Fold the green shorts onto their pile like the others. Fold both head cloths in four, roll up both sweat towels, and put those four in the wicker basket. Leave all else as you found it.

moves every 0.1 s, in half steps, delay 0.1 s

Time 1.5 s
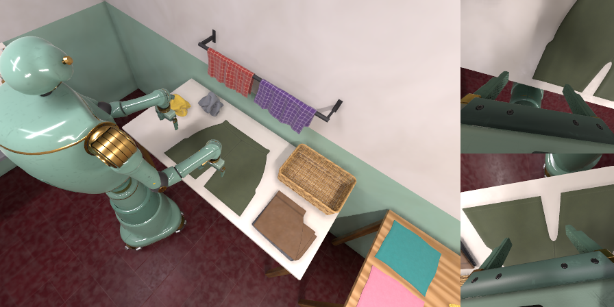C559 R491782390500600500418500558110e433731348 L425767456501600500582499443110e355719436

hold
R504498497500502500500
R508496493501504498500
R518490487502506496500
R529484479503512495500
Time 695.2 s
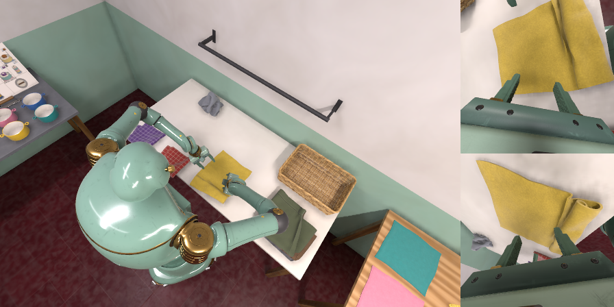C559 R510797380477582552477547415070e555711300 L486799409554584491420548464068e398711431

R504480504527482491500 L500482504514518478500
R504480504527482491503 L500482504514520476500
R505480503527482491500 L501482503516520477500
R505478503526482488500 L501482503515518479503
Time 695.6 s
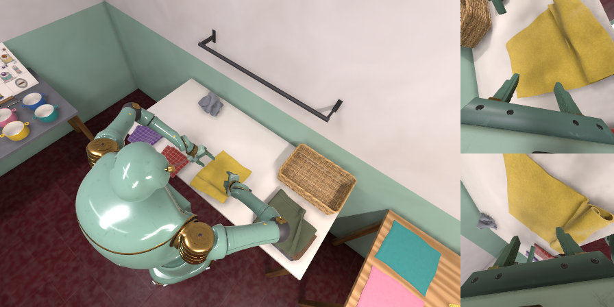C559 R511793381474572564492565424073e556714292 L486795410566574491426564482071e390714430

R504480502525482486500 L499482502517518480500
R503480504525482486500 L499482502520520479500
R502482501526480484500 L499484502520520479500
R500484500526480484504 L498484499519520480500
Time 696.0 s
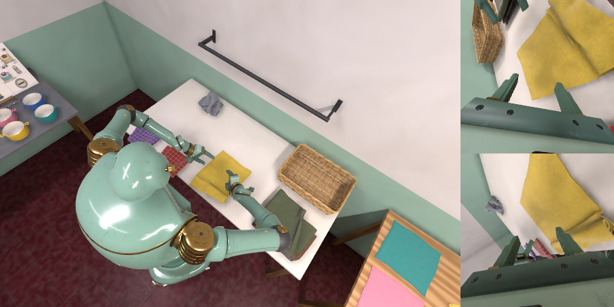C559 R512788382471562573510578438073e556717285 L486791411576564490436577502074e383717429

R501484498524482483500 L497484496521520481500
R501484498524482483500 L498486495521520481504
R498486499525480481500 L498486495521520481500
R496488498523480480503 L496488494523520480500
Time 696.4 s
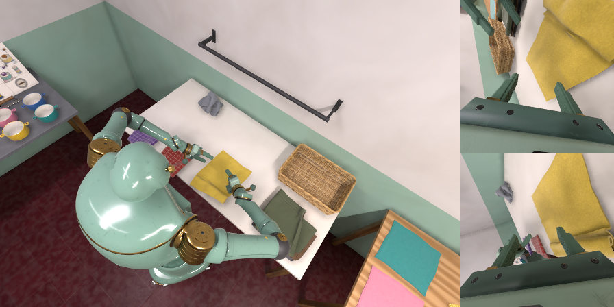C559 R512785382468553579527585454077e555720281 L485788410582556487447582521078e379720427

R497490496522482480500 L495490493523520480500
R496490496522482480500 L496490491522522482503
R496492496522480478500 L496490489524522483500
R494496495522480478503 L495494488524520483500
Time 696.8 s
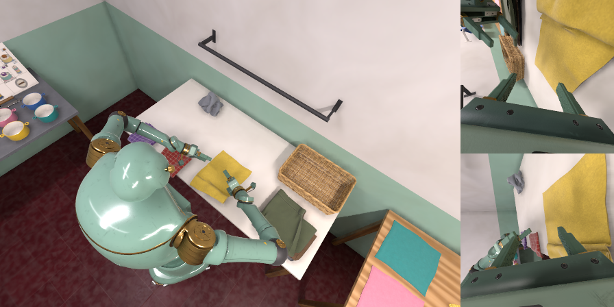C559 R511783381463543582548585478080e553724276 L485786408587546482467582546081e374724424

R492498494522480480500 L496496487523520485500
R490498493521480477500 L494496486525522486503
R491500491519480476500 L494498486525522486500
R491504491518480478500 L493502483525522486500
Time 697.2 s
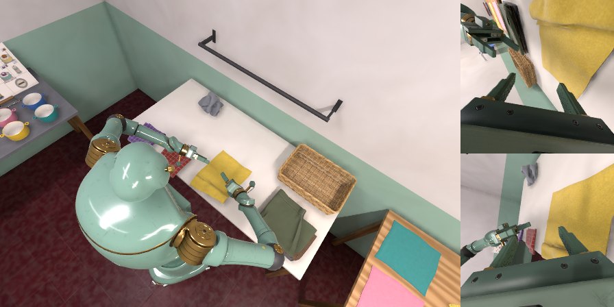C559 R510782380457537582565576500083e550728273 L483785405589540476485574566084e371727422

R488506492520478479500 L492504480525522486500
R488508489519478476504 L491504482525522486500
R488510489519480476500 L491506482524522488500
R488512489518480478500 L490510479524524488504
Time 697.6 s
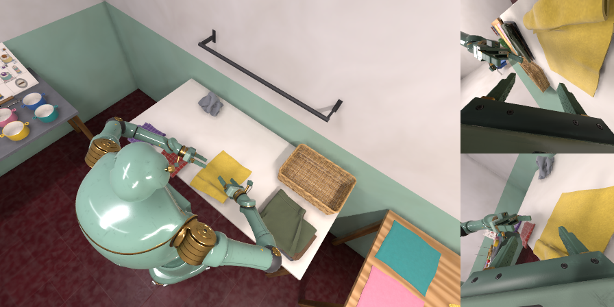C559 R507784378450534580576562522087e548731271 L481786401588536468505560580084e370730420

R487516487516478477500 L488512478524524488500
R487518487516478477503 L488514478524522488500
R487518487515480479500 L488514478523522489500
R488520485514480478500 L487518478523524489503
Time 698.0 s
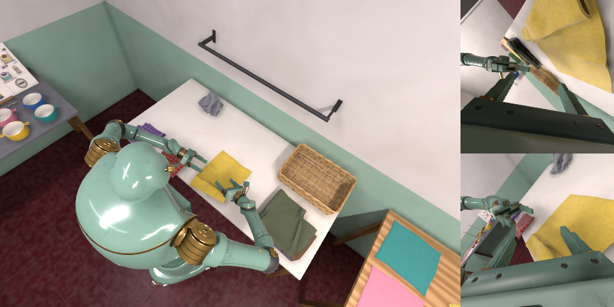C559 R504788375443533575580543542090e546734271 L479789397585534460524542587088e370732418

R486524484514478478500 L486520479523524489500
R486526484514478478500 L484520478523524489500
R488526483514478478500 L484522478522524491500
R489528481513478479504 L484524478522522493500
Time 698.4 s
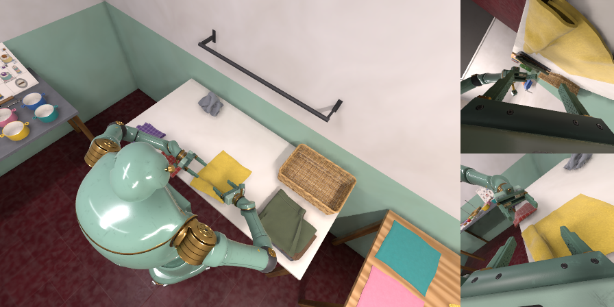C559 R501793371437535569578524558090e545736273 L476794392579536451543523587091e371734417

R489528481510480480500 L484524483520520492500
R491526482509482482500 L483522485517520493503
R493522483507484486500 L485520486516518495500
R494520486506488488500 L486518488513514496500
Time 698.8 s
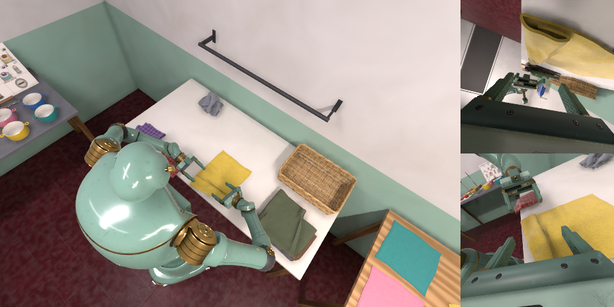C559 R499799367432539562570508571094e544737274 L472799388573539445557508582094e372736416

R495514488505490489500 L489514490510510498500
R496512491504492493500 L492510494507508499500
R498508495502494496500 L494506495505506498500
R500506496499496497500 L495504497503504499500
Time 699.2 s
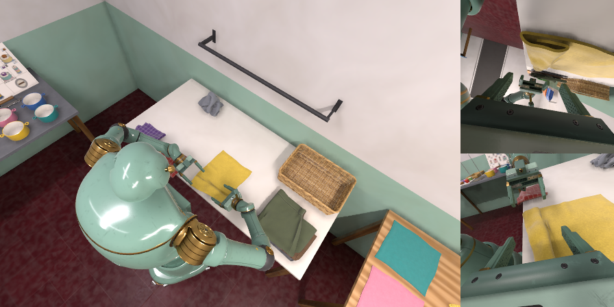C559 R498802365431542559566501576094e544738274 L470802386570542442563501578094e373736416

R499502497 L498502499
R498500499501500498500
R500498500
hold
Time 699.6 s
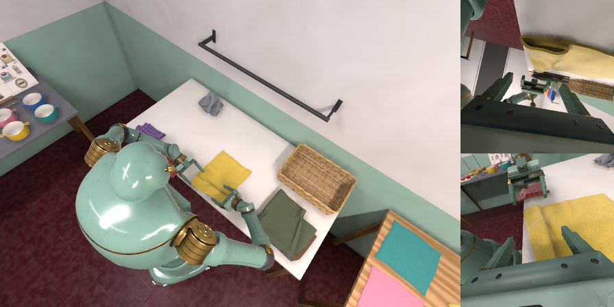C559 R498803365431543558564500577094e544737274 L470802386569542442564500576094e373736416

R500500500500500500497
R500502500 L501504498
R498506499501500503491 L503508495500500500497
R497514501 L505514494499500497500
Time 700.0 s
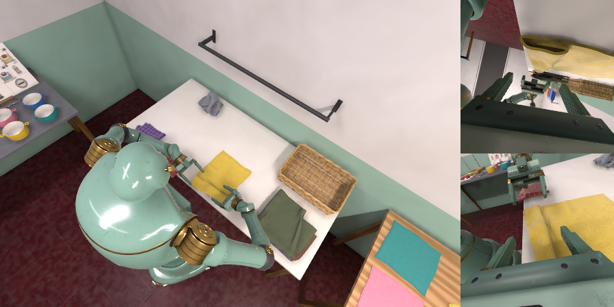C559 R498803365431542558564500577081e543738274 L470803386569542442564500576094e373737416

R497518501502500501490 L506520492499500497497
R497520501502500501500 L506524492499500497500
R498522499501500503493 L505526494498500499500
R500524500501500503500 L504526496498500499500
